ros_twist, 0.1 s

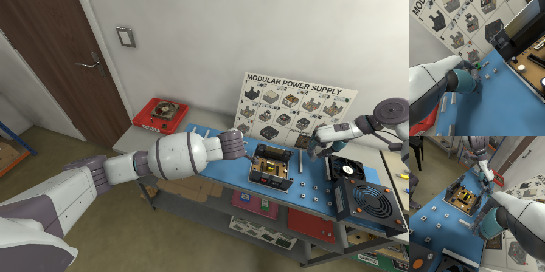R 644 -304 953, 0 1 -100, 8 100 1, 0, tips 22 45 153, 24 75 154, 9 56 78. L 641 35 875, 13 19 -97, -99 11 -11, 0, tips 44 -95 117, 40 -137 150, 8 -50 80. Base. Head 14 48. Camera 140 19 1517, 64 16 -75, 25 -97 0

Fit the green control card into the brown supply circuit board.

right_twist: {linear: {x: 0.000, y: 0.000, z: 0.000}, angular: {x: 0.00, y: 0.00, z: 0.00}}
right_gripper: {position: 0.000}
right_thumb: {thumb_x: 0.000, thumb_y: 0.000, thumb_z: 0.000}
right_index: {index_x: 0.000, index_y: 0.000, index_z: 0.000}
right_middle: {middle_x: 0.000, middle_y: 0.000, middle_z: 0.000}
left_twist: {linear: {x: -0.047, y: 0.006, z: 0.003}, angular: {x: 0.00, y: 0.00, z: 0.00}}
left_gripper: {position: 0.000}
left_thumb: {thumb_x: 0.000, thumb_y: 0.000, thumb_z: 0.000}
left_index: {index_x: 0.001, index_y: 0.012, index_z: 0.002}
left_middle: {middle_x: 0.000, middle_y: 0.000, middle_z: 0.000}
cmd_vel: {linear: {x: 0.000, y: 0.000}, angular: {z: 0.00}}
head: {pan: 0.00, tilt: 0.00}
